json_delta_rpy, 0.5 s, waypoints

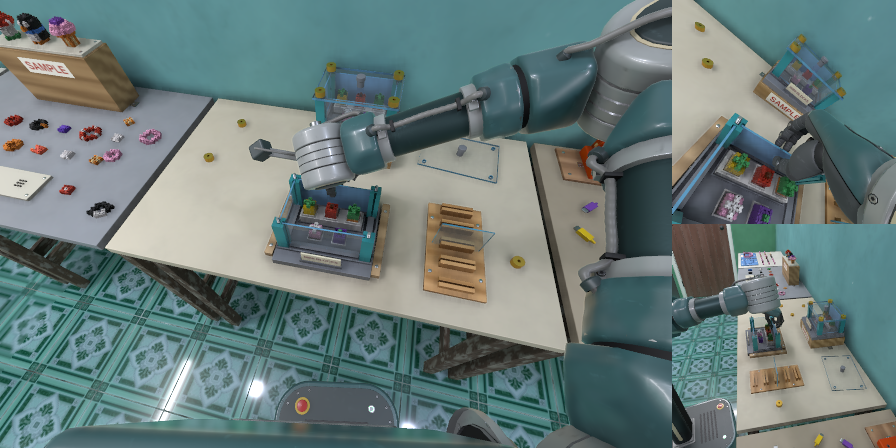R 508 19 94, 5 -1 -100, 98 -19 5, 13, tips 15 33 125, 23 61 125, 6 61 125, -10 40 66, -22 39 59. Base. Head 2 57. Camera 124 1 541, 55 2 -84, 4 -100 0

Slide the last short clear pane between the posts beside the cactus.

{"arm": {"position": {"x": -14.4, "y": -41.8, "z": 47.6}, "grip": 0.14, "thumb": {"thumb_x": 0.1, "thumb_y": -0.2, "thumb_z": 0.0}, "index": {"index_x": 0.0, "index_y": -0.6, "index_z": 0.0}, "middle": {"middle_x": 0.0, "middle_y": 0.2, "middle_z": 0.0}, "ring": {"ring_x": -0.2, "ring_y": 0.8, "ring_z": -0.5}, "little": {"little_x": 0.2, "little_y": 0.0, "little_z": 0.1}}, "base": {"forward": 0.0, "left": 0.1, "turn_left": 0.0}, "head": {"pan": -0.1, "tilt": 0.0}}
